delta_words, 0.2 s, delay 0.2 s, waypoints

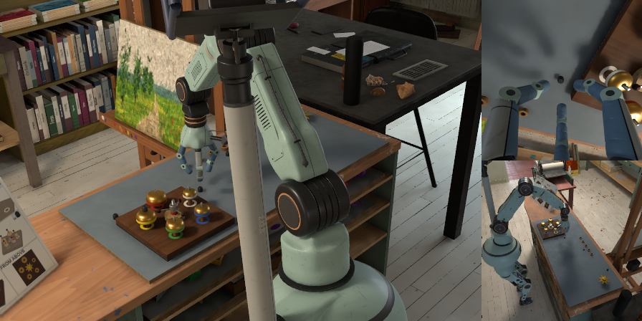R -148 896 1537, -1 100 0, -80 -1 -60, 44, tips 0 -30 146, 26 15 147, -26 15 147. Base. Camera 1877, -2 49 87, 100 3 0

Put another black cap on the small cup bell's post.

R left 1 down 29 ccw 4 open 1t500500500i500500500m499501500 B500500500
